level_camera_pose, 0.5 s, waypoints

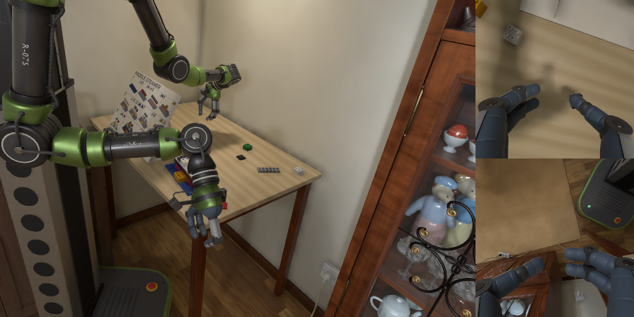R -23 550 583, -1 99 -12, -52 10 85, 25, tips 0 -22 130, 12 20 130, -12 20 130. L -94 589 1477, -23 96 -13, -75 -10 65, 43, tips 0 30 146, 12 -29 146, -12 -30 146. Base. Camera 698, 5 48 88, 99 -11 0
R494638396499599488448510585025t500500500i500500500m500500500 L477647619477596487425490565043t500500500i500500500m500500500 B500500500

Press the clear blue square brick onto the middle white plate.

Rt500500499 L467659637500600500409500542043 B500500499
